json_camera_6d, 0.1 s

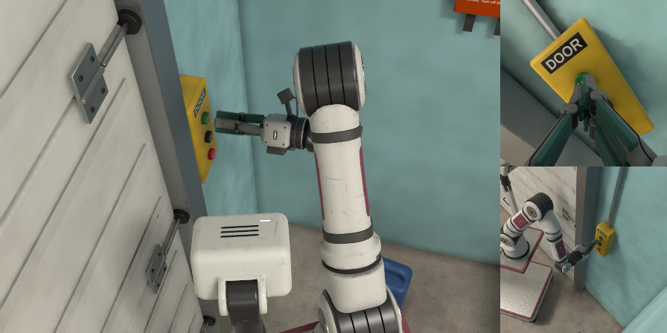R -56 -90 1348, -96 -14 24, 27 -26 93, 0. Camera 2077, -6 -60 -80
{"arm": {"position": [-0.056, -0.090, 1.348], "rotation": [0.073, -0.956, -0.286, 0.268, -0.257, 0.928], "gripper": 0.000}}

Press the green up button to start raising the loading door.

{"arm": {"position": [-0.066, -0.091, 1.351], "rotation": [0.092, -0.953, -0.289, 0.243, -0.260, 0.935], "gripper": 0.000}}
